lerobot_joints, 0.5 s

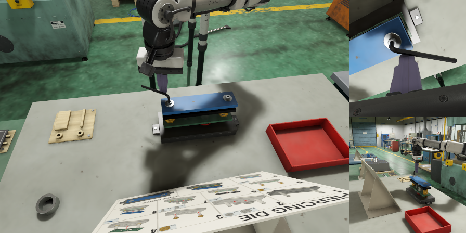R joints -34 104 82 95 75 96 -51, 740 -134 165, 0 1 -100, -21 -98 -1, 0. Torso joints 618. Base. Camera 1161 -161 568, -61 9 -78, 15 99 -1
{"j1.pos": -34.2, "j2.pos": 104.1, "j3.pos": 82.3, "j4.pos": 95.4, "j5.pos": 75.3, "j6.pos": 96.4, "j7.pos": -50.9, "grip.pos": 0, "t1.pos": 617.6, "forward.pos": 0.0, "left.pos": 0.0, "turn_left.pos": 0.0}

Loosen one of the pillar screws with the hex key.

{"j1.pos": -32.7, "j2.pos": 102.9, "j3.pos": 83.3, "j4.pos": 84.2, "j5.pos": 77.7, "j6.pos": 98.2, "j7.pos": -27.0, "grip.pos": 0, "t1.pos": 617.6, "forward.pos": 0.0, "left.pos": 0.0, "turn_left.pos": 0.0}
